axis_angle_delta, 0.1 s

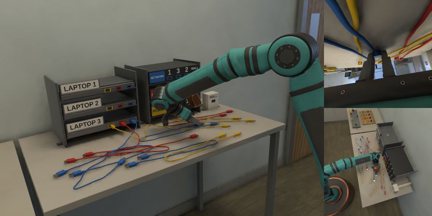R 725 179 17, -2 -77 -64, 100 -2 0, 16. Camera -329 789 471, 88 -37 -30, -40 -92 -5

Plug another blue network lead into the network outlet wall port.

position: 0.0 0.0 1.5; rotation: 0.83 -0.54 0.14 0.2; gripper: 0.0
